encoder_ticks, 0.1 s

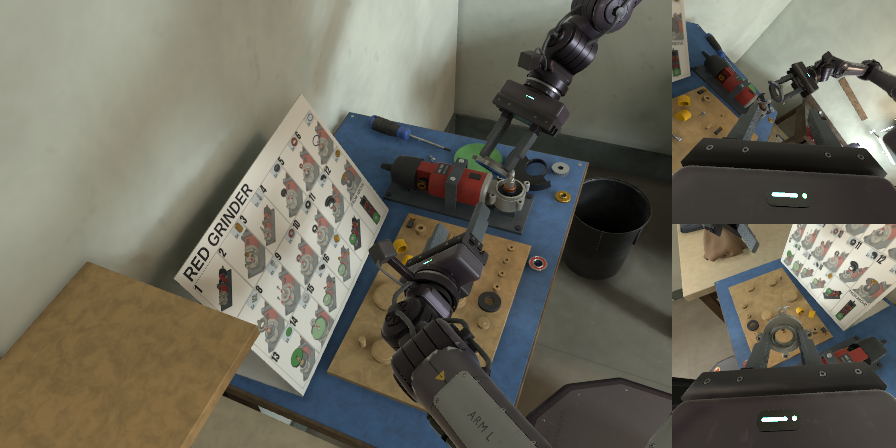R joints 84 78 -120 122 -14 9 -123, 414 -137 188, 30 74 -60, 93 -38 0, 38. L joints 51 66 -88 107 -7 42 -86, 417 62 236, 5 -99 -13, -69 -13 71, 69. Torso joints 849. Base. Camera 268 613 898, 36 -55 -75, -90 -43 -12
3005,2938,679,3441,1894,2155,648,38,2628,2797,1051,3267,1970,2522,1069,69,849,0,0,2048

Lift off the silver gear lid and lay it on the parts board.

2933,2910,678,3358,2050,2353,604,28,2634,2770,1082,3294,1918,2450,1236,69,849,0,0,2048
